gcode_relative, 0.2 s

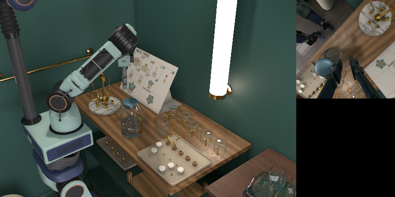R 429 144 1068, -1 1 -100, 51 86 0, 24. Base. Camera -392 -1197 1894, 51 70 -51, 80 -59 -2

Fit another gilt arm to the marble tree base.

G91 G1 X18.0 Y-56.2 Z-1.7 A-0.1 B0.3 C-10.1 S24.0
